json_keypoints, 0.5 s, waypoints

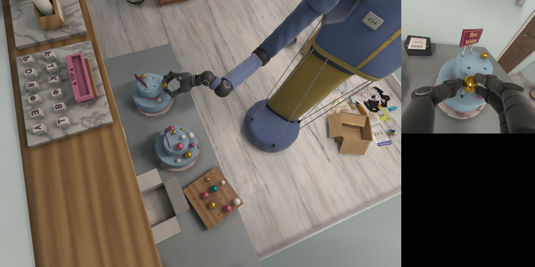R 692 -720 207, 37 -76 -54, -80 -55 23, 23, tips 0 -21 175, 15 22 177, -15 26 177. Base. Camera 1157 -250 1262, -31 -13 -94, -57 82 7
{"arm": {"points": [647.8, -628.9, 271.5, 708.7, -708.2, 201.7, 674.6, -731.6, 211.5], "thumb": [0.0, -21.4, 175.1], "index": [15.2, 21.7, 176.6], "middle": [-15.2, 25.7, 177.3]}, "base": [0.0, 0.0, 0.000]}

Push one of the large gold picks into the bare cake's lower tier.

{"arm": {"points": [655.0, -628.9, 248.9, 704.6, -716.6, 182.1, 682.4, -731.8, 191.7], "thumb": [0.0, 7.0, 161.7], "index": [15.2, -0.8, 167.7], "middle": [-15.2, 0.5, 167.9]}, "base": [0.1, 0.0, 0.000]}
